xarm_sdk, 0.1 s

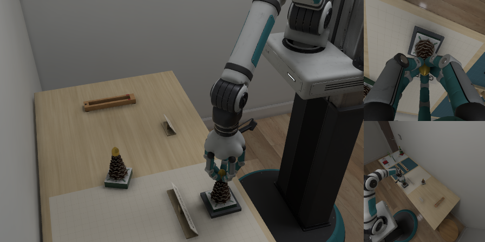R 481 385 123, 0 0 -100, 52 86 0, 16, tips 0 -15 146, 14 -5 146, 11 13 147, -9 14 146, -15 -5 147. Base. Camera 785 1111 891, -20 -77 -60, -97 25 0
arm.set_servo_cartesian([480.7, 385.2, 123.3, -179.8, 0.1, 148.9])
arm.set_gripper_position(85)
arm.move_thumb(0.0, -15.0, 145.8)
arm.move_index(14.5, -4.5, 146.1)
arm.move_middle(10.6, 12.6, 146.6)
arm.move_ring(-9.1, 13.6, 146.5)
arm.move_little(-14.7, -5.3, 146.9)
base.move(0.0, 0.0, 0.0)

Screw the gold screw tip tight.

arm.set_servo_cartesian([480.4, 385.5, 123.1, -180.1, -0.1, 123.4])
arm.set_gripper_position(7)
arm.move_thumb(0.0, -5.8, 140.9)
arm.move_index(0.8, -0.5, 138.4)
arm.move_middle(-0.3, 0.2, 137.4)
arm.move_ring(-0.3, -0.7, 137.7)
arm.move_little(0.4, 1.5, 137.8)
base.move(0.0, -0.2, 0.0)
